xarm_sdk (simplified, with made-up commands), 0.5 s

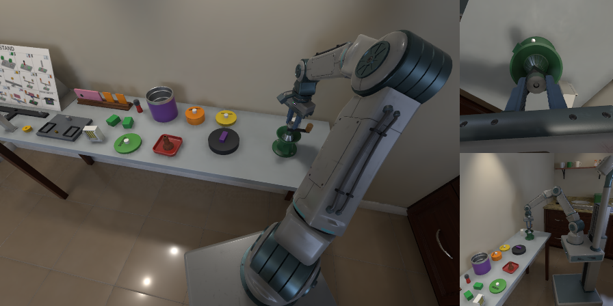R 520 -268 954, 0 1 -100, 96 26 1, 28. Base. Head -15 51. Camera -3 130 1514, 61 -16 -78, -26 -97 0
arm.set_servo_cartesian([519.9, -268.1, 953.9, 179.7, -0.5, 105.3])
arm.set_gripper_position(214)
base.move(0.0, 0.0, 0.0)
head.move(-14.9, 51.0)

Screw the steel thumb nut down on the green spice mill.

arm.set_servo_cartesian([519.9, -268.1, 953.8, 180.1, -0.4, 48.1])
arm.set_gripper_position(0)
head.move(-14.9, 50.8)
